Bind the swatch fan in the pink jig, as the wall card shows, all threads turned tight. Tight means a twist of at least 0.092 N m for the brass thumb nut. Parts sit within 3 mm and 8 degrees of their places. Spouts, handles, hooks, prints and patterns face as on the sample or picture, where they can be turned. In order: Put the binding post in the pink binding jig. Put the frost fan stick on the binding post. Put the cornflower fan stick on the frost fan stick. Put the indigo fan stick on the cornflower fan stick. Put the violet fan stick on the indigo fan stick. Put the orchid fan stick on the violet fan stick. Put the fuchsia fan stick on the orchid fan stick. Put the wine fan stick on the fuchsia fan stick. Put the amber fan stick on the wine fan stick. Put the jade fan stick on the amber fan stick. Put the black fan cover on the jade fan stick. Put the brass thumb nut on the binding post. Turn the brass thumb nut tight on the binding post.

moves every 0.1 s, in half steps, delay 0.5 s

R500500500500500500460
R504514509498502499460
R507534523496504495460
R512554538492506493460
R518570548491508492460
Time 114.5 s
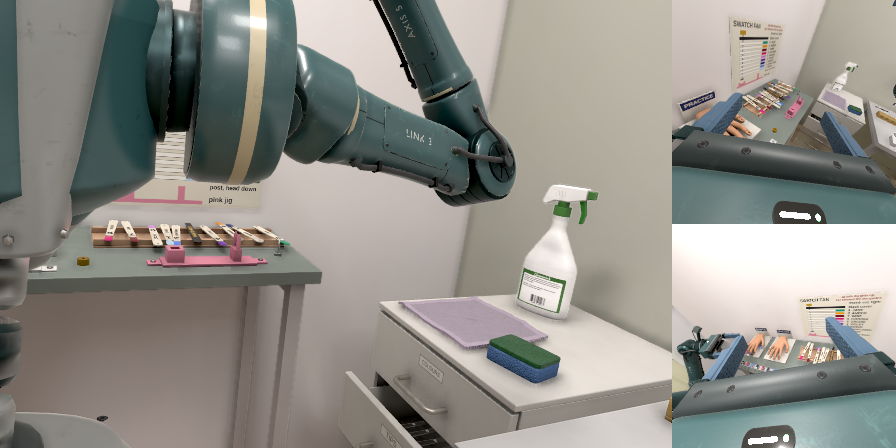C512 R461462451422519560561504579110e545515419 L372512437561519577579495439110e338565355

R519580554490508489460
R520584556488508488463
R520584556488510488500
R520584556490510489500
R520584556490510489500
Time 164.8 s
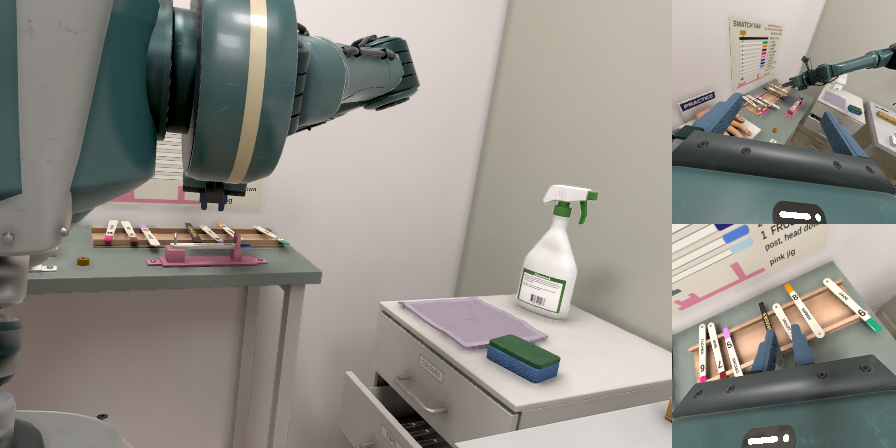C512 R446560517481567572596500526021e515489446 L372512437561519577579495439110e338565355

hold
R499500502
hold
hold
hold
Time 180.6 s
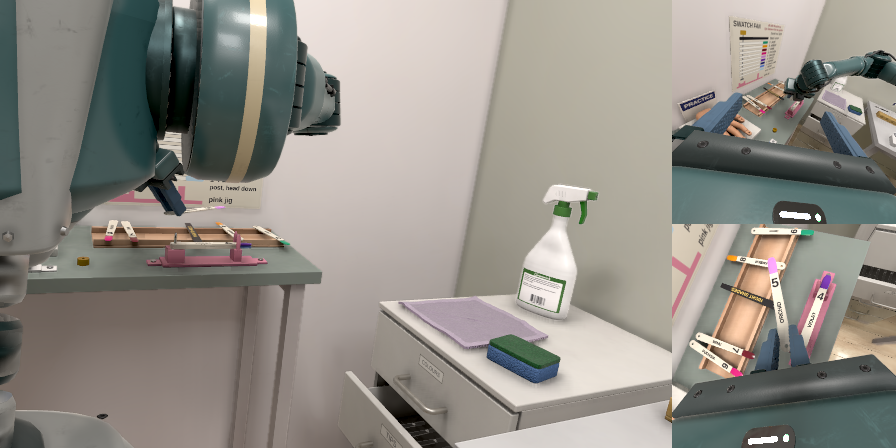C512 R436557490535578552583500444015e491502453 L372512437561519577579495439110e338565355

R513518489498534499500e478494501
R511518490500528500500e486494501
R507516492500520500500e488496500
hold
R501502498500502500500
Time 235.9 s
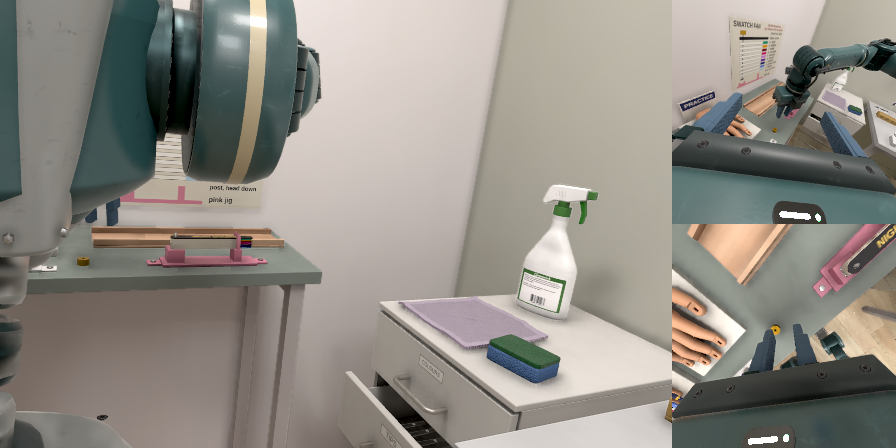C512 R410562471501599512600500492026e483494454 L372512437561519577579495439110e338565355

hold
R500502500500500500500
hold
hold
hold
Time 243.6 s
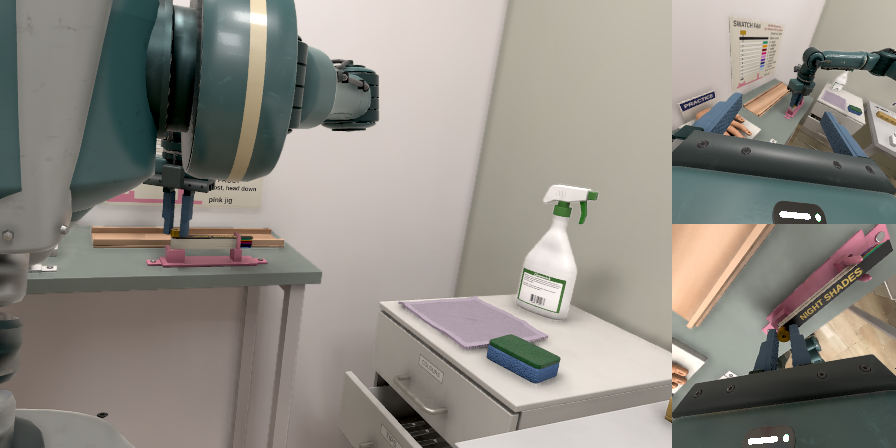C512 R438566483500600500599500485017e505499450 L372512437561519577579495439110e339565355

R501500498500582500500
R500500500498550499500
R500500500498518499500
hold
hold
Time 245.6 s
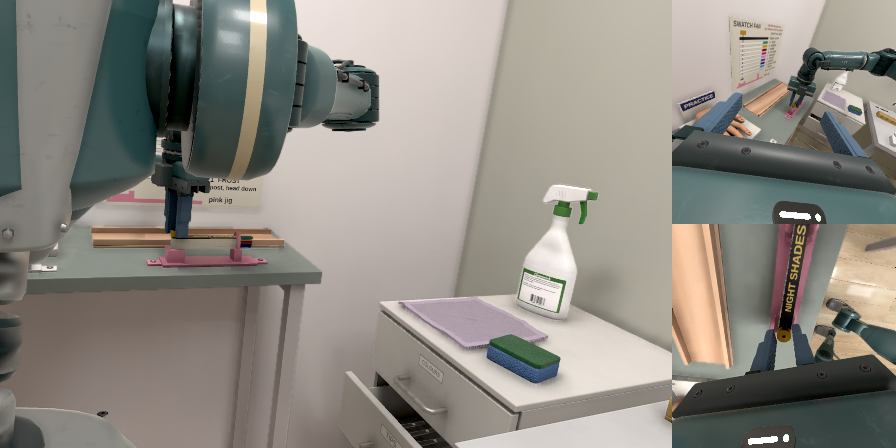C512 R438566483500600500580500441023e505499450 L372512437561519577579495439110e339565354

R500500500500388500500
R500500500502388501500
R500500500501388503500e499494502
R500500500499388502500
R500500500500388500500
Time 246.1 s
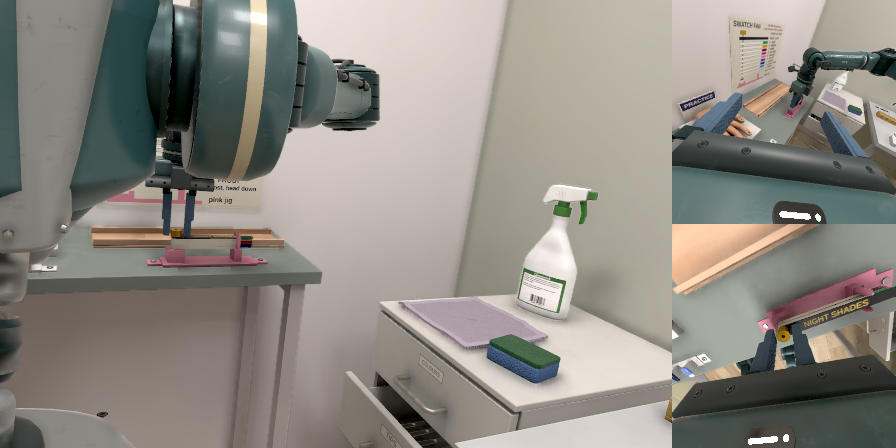C512 R438566483500600500592500539023e505499450 L372512437561519577579495439110e339565354

R500500500500388500500
R500500500502388501500
R500500500502388501500
R500500500500388500500
R500500500500388500500
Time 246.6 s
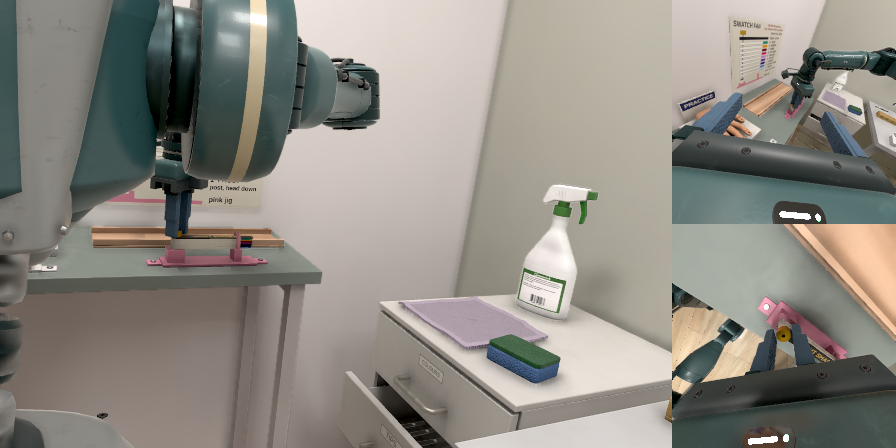C512 R438566483500600500513500599023e505498450 L372512437561519577579495439110e338565355

R500500500499388502500e503494499
R500500500500388500500
R500500500502388501500
R500502500500390500500
R500500500500398500500
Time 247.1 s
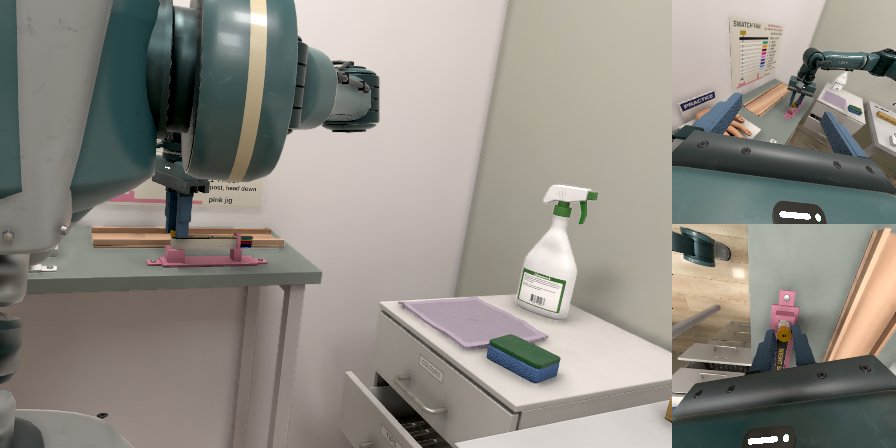C512 R438566483500600500421500561023e505499450 L372512437561519577579495439110e338565355

R500498500500412500500
R500500500500446500500
hold
hold
R500500500500500500488
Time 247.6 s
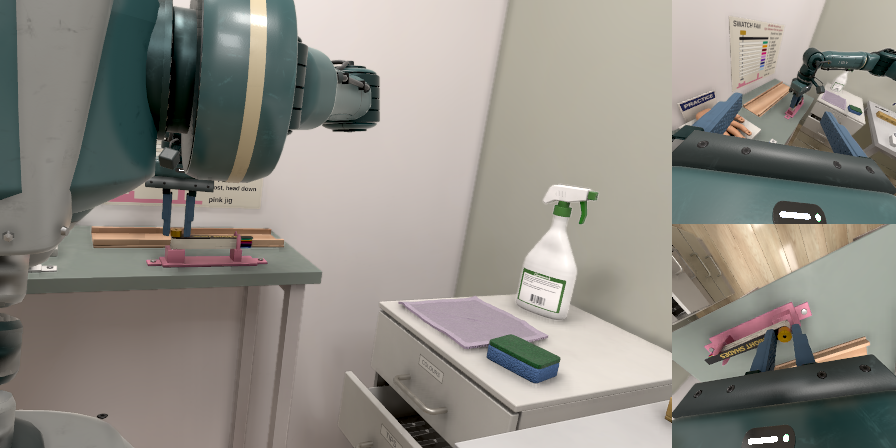C512 R438566483500600500407500464023e505499450 L372512437561519577579495439110e338565355

hold
hold
hold
hold
hold
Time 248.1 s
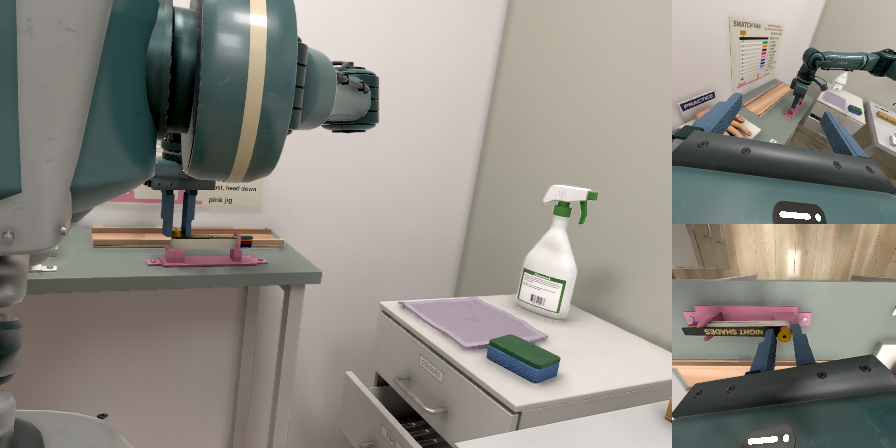C512 R438566483500600500423500436023e505500450 L372512437561519577579495439110e338565355

R500500500500538500490
R500500500500576500500e500496500
R500500500500598500500
R500500500500606500500
R500500500500612500500
R500500500500612500500e503496499
R500500500500612500500
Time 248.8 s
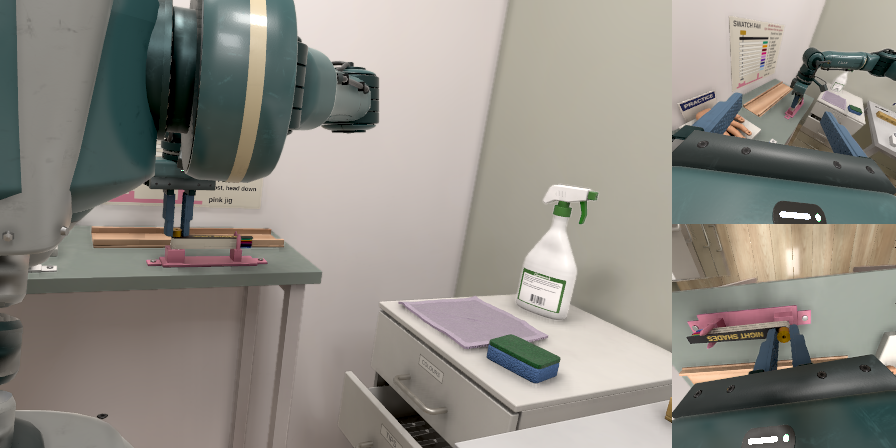C512 R438566483500600500413500451017e505500450 L372512437561519577579495439110e338565355

R500500500498612499500
R502500501498612499500
R502500501499612497500
R502498501501612498500
R499498502501612498500e500494500
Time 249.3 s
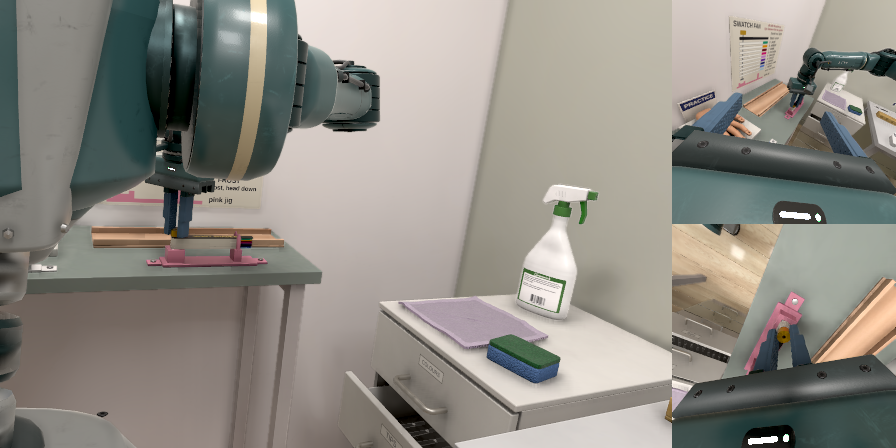C512 R438566483500600500412499547017e505499450 L372512437561519577579495439110e339565354

R500500500500612500500
R502500501498612499500
R502500501499612497500
R500500500499612497500
R500500500501612498500e503494499
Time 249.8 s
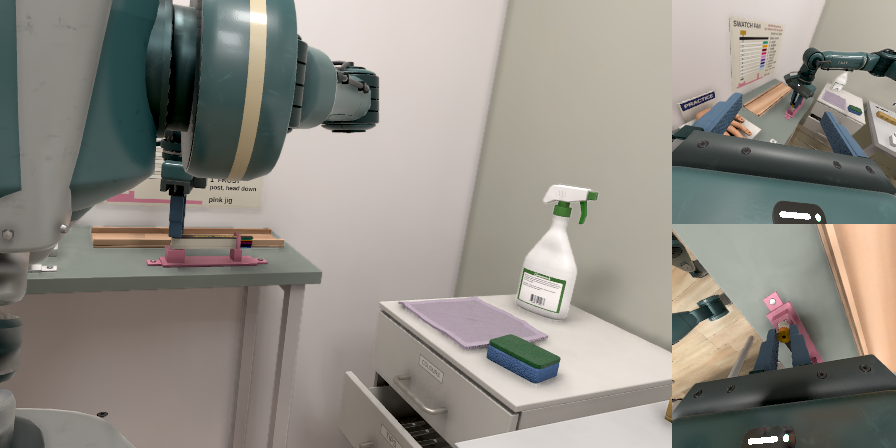C512 R438566483500600500496500600017e505500450 L372512437561519577579495439110e339565354

R502500501500612500500
R502498501498614499500
R500500500498612499500
R500500500499612497500
R501500498499612497500
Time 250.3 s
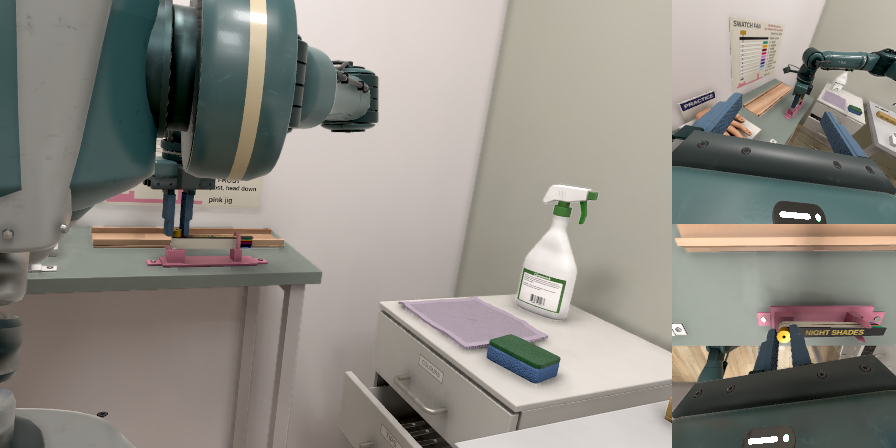C512 R438566483500600500584500554017e505499451 L372512437561519577579495439110e339565354

R501500498501612498500e503494499
R501500498500612500500
R500498500498604499500
R500500500498588499500
R500500500500552500500
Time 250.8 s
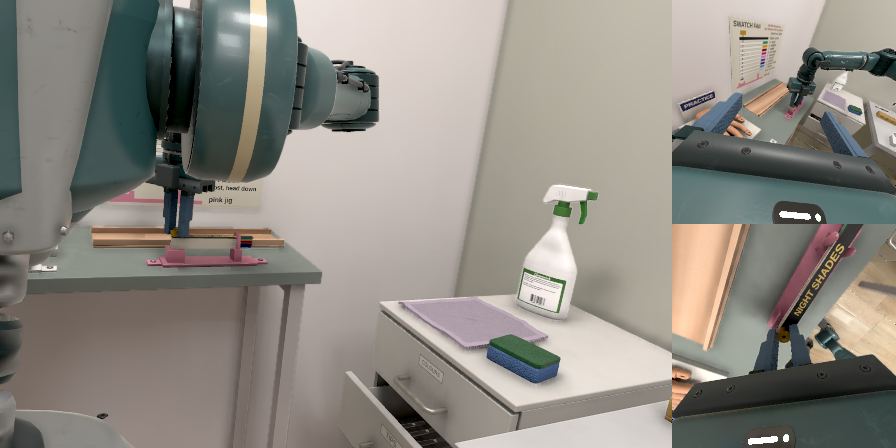C512 R438566483500600500589500455017e505499450 L372512437561519577579495439110e338565355

R500500500500518500500
hold
hold
R500500500500500500510
R500500500500500500506
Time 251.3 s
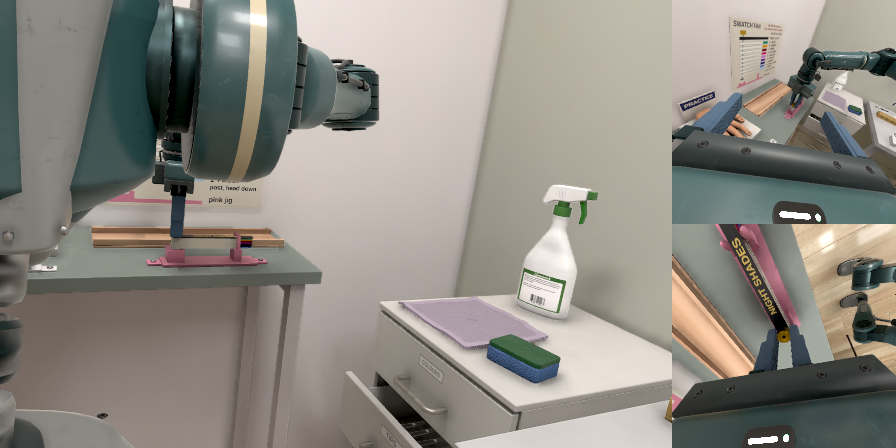C512 R438566483500600500520500402017e505499450 L372512437561519577579495439110e338565355

hold
hold
R500500500500482500500
R500500500500450500500
R500500500500420500500
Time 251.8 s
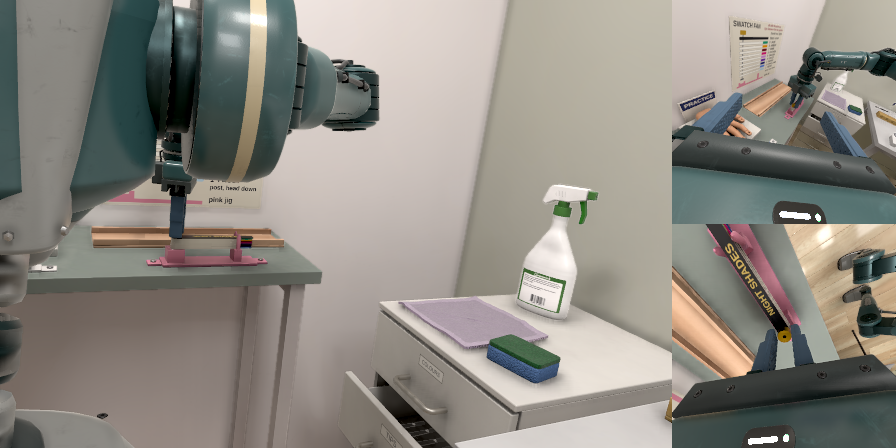C512 R438566483500600500516500401025e505499450 L372512437561519577579495439110e338565355

R500500500500404500500e500494500
R500500500501398503500
R500498500501396503500
R501500498500396500500
R500500500500396500500
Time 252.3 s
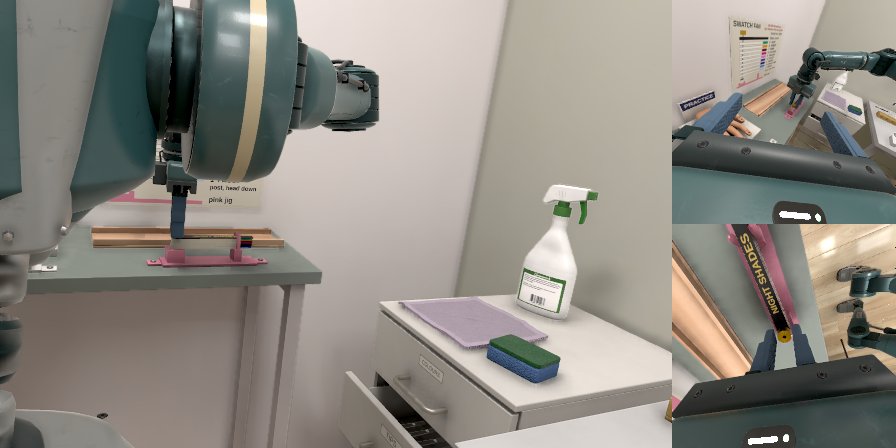C512 R438566483500600500540500408023e505499450 L372512437561519577579495439110e338565355

R500500500502398501500
R500500500502396501500
R500500500500396500500e500494500
R500500500500396500500
R499498502499396502500
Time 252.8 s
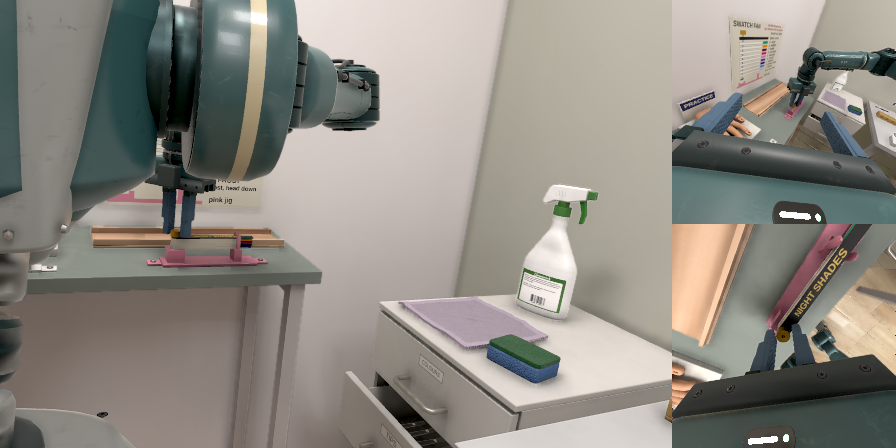C512 R438566483500600500598500479023e505499450 L372512437561519577579495439110e339565354

R500500500499396502500
R500500500502396501500
R500500500502396501500
R500500500500396500500
R500500500500396500500e503494499
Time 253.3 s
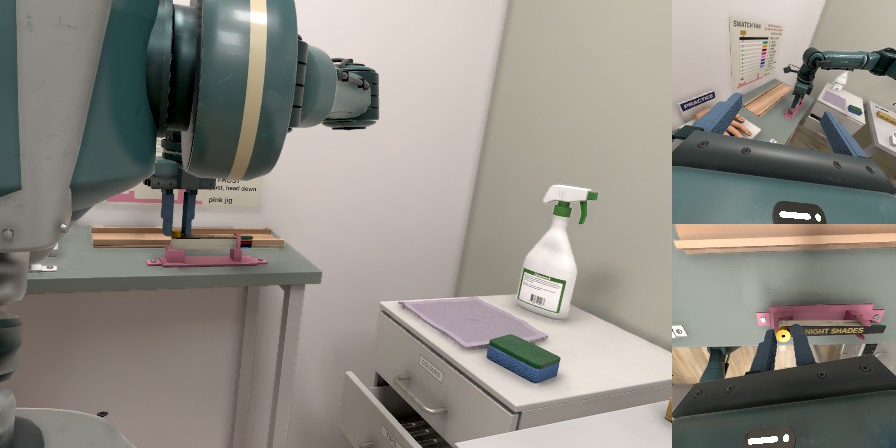C512 R438566483500600500573500568023e505499450 L372512437561519577579495439110e339565354

R500500500500396500500
R500498500499396502500
R500500500499396502500
R500500500502396501500
R500500500502396501500
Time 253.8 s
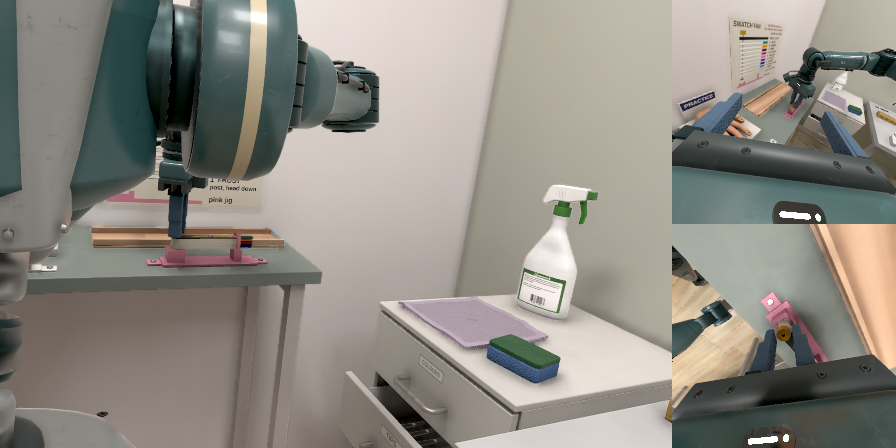C512 R438566483500600500485500599023e505499450 L372512437561519577579495439110e339565354

R500500500500396500500e500494500
R500500500500396500500
R500498500500396500500
R500500500500400500500
R500500500500408500500
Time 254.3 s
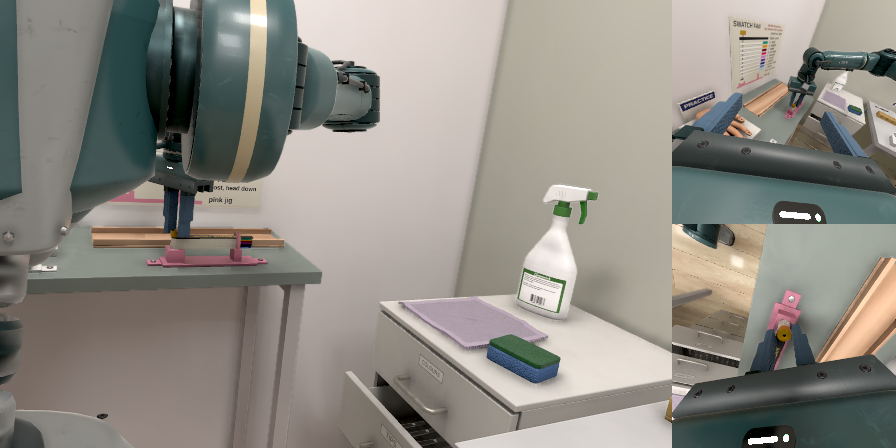C512 R438566483500600501410500544023e505499450 L372512437561519577579495439110e338565355

R500500500500432500500
R500500500500468500500
hold
hold
R500500500500500500488
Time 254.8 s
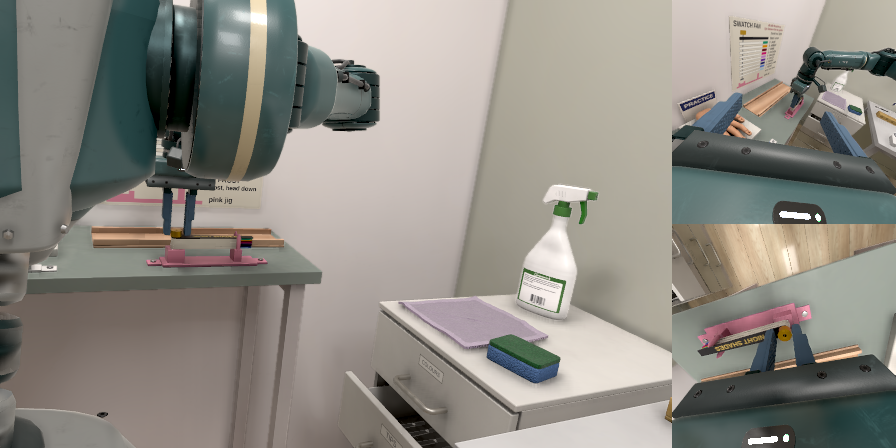C512 R438566483500600500412500453023e505499450 L372512437561519577579495439110e339565354

hold
hold
hold
hold
R500500500500500500490
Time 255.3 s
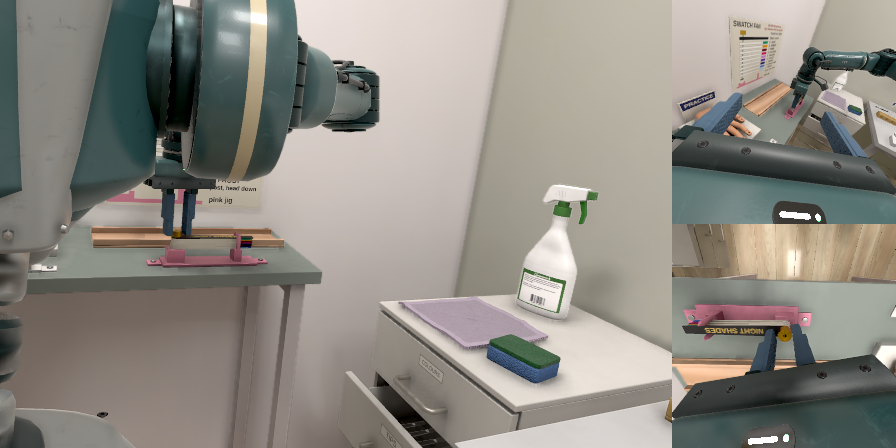C512 R438566483500600500424500435022e505499450 L372512437561519577579495439110e339565354

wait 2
R500500500500536500500
R500500500500570500500
R500500500500590500500e503494499
R499500502500598500500
R499500502500604500500
R499500502500604500500
R499500502501604498500
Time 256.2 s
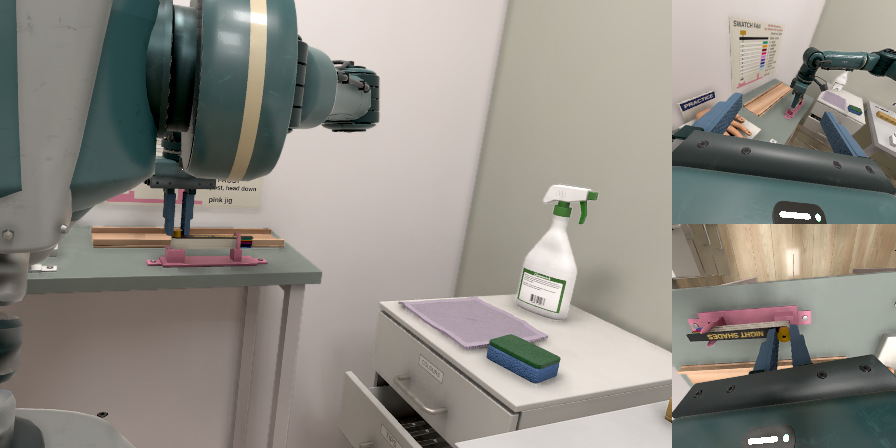C512 R438566483500600500414500449017e505499450 L372512437561519577579495439110e339565354

R499500502501604498500
R499500502500604500500
R499500502500604500500e503494499
R499500502501604498500
R499500502501604498500
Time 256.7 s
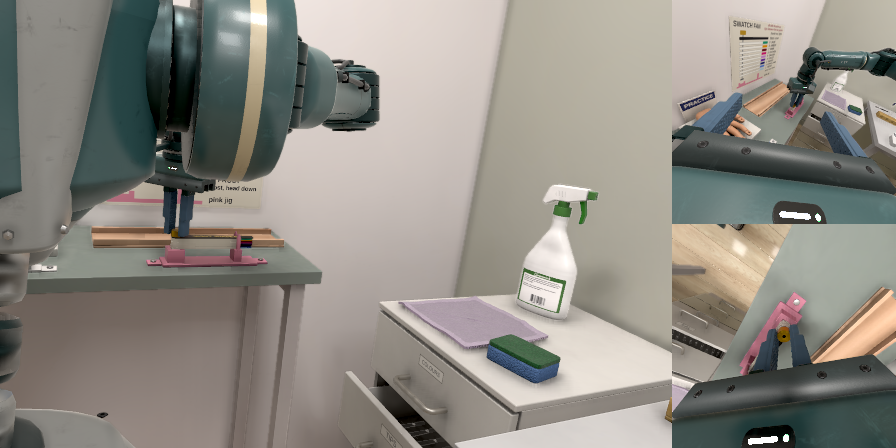C512 R438566483500600500408500538017e505499450 L372512437561519577579495439110e339565355

R502500501501604498500
R502500501500604500500
R502500501500606500500
R502500501501606498500
R502500501499604497500e500494500
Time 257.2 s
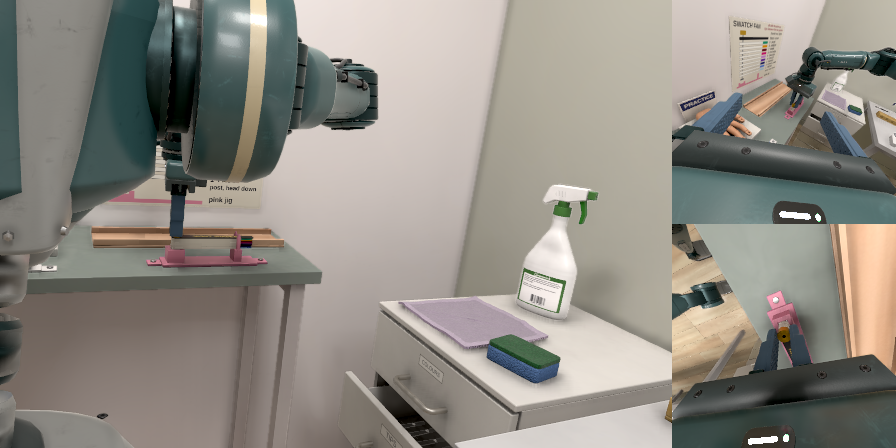C512 R438566483501600500478500598017e504499451 L372512437561519577579495439110e338565355

R502500501499604497500
R502498501501604498500
R502500501501604498500
R502500501498604499500
R500500500498604499500
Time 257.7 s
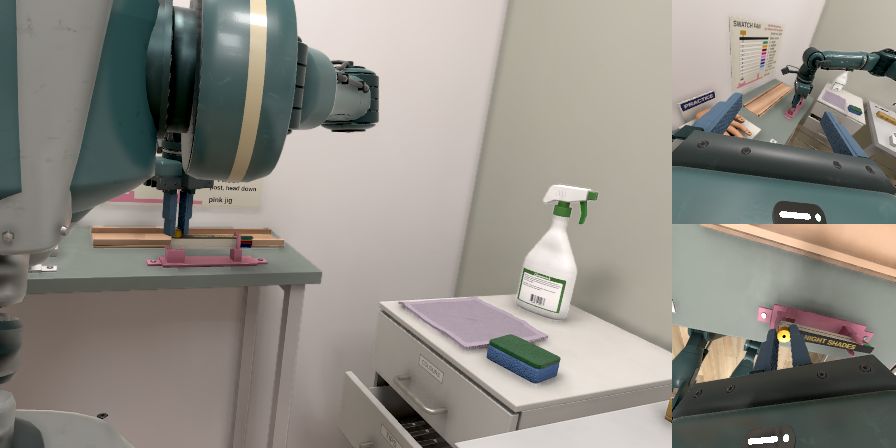C512 R438566483500600500568500573017e505499450 L372512437561519577579495439110e338565355

R501500498499604497500
R501500498501604498500e502490501
R500500500500604500500
R500498500498602499500
R500500500498596499500
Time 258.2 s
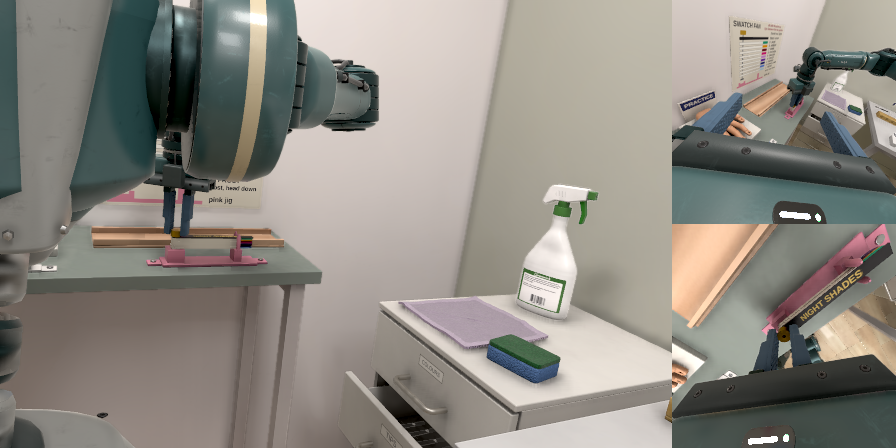C512 R438566484500600499599500485017e505499450 L372512437561519577579495439110e338565355

R500500500500582500500
R500500500500550500500
R500500500500518500500
hold
hold
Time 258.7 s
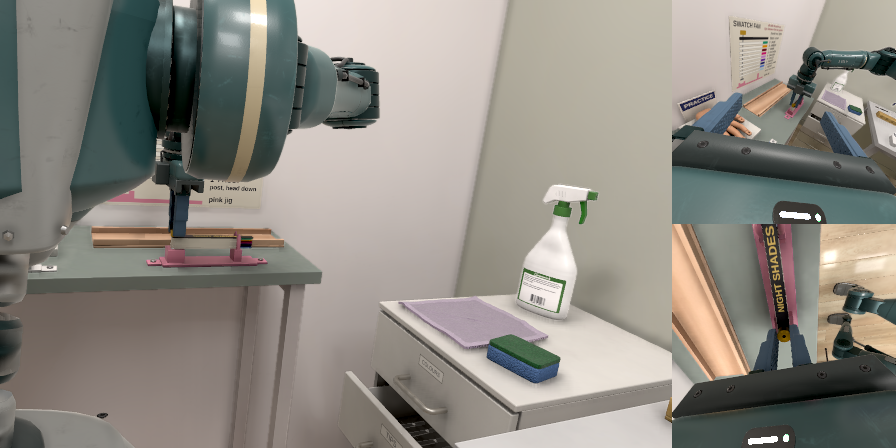C512 R438566484500600500545500411017e505498451 L372512437561519577579495439110e338565355

R500500500500500500510
R500500500500500500506
hold
hold
R500500500500494500500
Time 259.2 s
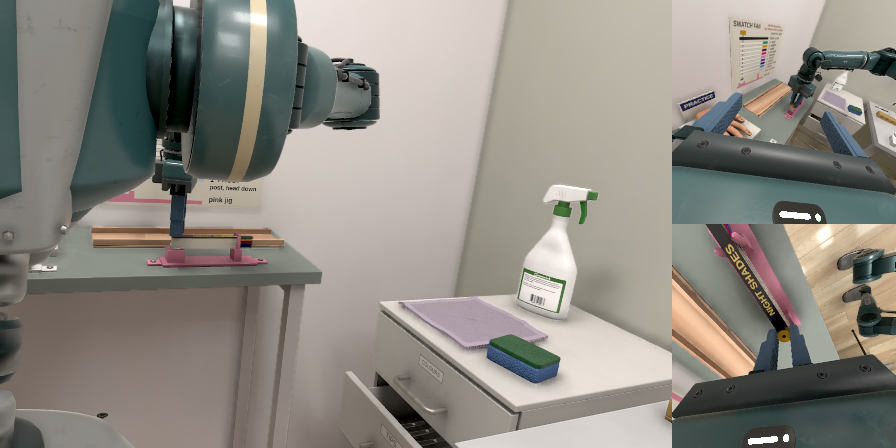C512 R438566483500600500516500401017e505498450 L372512437561519577579495439110e338565355

R500500500500466500500
R500500500500434500500
R500500500500410500500
R500500500502400501500
R500500500502396501500
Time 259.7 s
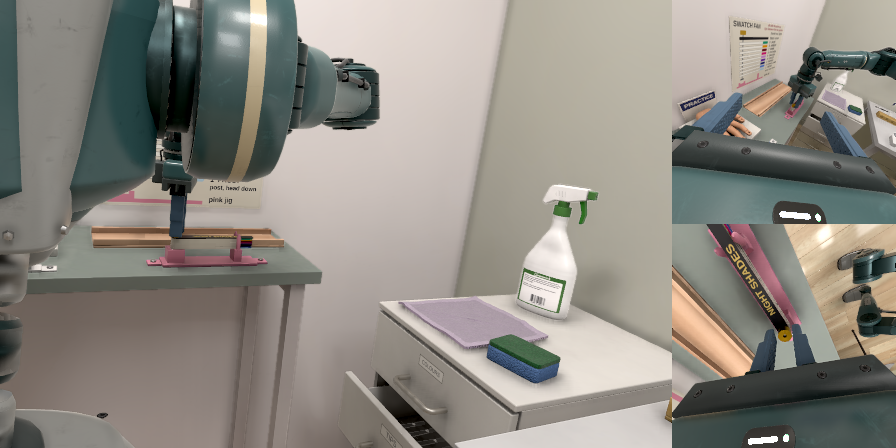C512 R438566483500600500517500401023e505498450 L372512437561519577579495439110e338565355

R500500500500394500500e500494500
R500498500500394500500
R500498500499396502500
R500502500499394502500
R500502500502396501500
